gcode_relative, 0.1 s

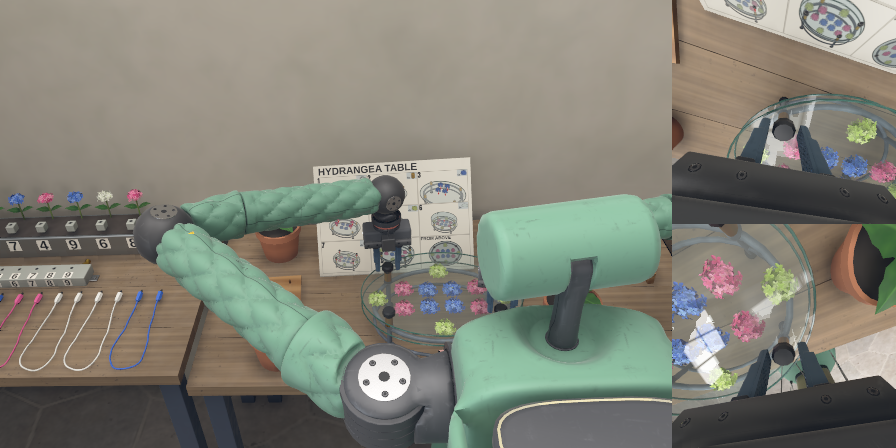R 501 -32 137, 0 0 -100, -21 -98 0, 37. L 666 212 138, 0 0 -100, 6 -100 0, 37. Camera -555 257 1168, 80 5 -59, 1 -100 -7

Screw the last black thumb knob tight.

T1 G91 G1 X0.0 Y0.0 Z0.0 A0.0 B0.0 C0.2 S37.1
T2 G91 G1 X0.0 Y0.0 Z0.0 A0.0 B0.0 C0.3 S37.4
